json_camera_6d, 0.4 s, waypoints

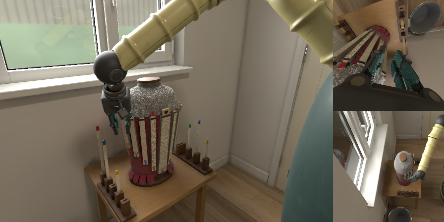R -153 50 692, -3 70 71, -99 8 -12, 26. Base. Camera 627, 0 -94 -35
{"arm": {"position": [-0.153, 0.050, 0.692], "rotation": [0.137, 0.705, -0.696, -0.990, 0.075, -0.119], "gripper": 0.026}, "base": [0.000, 0.000, 0.000]}

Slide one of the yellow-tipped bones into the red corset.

{"arm": {"position": [-0.165, 0.145, 0.690], "rotation": [0.521, 0.627, -0.580, -0.828, 0.205, -0.522], "gripper": 0.029}, "base": [0.000, 0.000, 0.000]}
